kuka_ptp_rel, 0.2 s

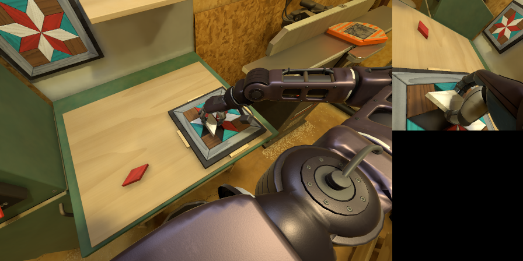R joints 86 93 -105 134 77 -39 -1, 348 -251 75, 1 0 -100, 73 68 1, 33, tips 13 16 104, 20 61 105, 5 61 105, -9 36 47, -18 35 43. Torso joints 558. Base. Head -32 58. Camera 107 -40 525, 45 -28 -85, -53 -85 0

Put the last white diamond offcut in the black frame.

PTP_REL {A1 -1.40, A2 3.03, A3 -0.69, A4 -0.75, A5 3.46, A6 1.55, A7 -7.17}
GRIP(17.7)
SET_thumb({thumb_x -1.4, thumb_y 0.8, thumb_z 0.2})
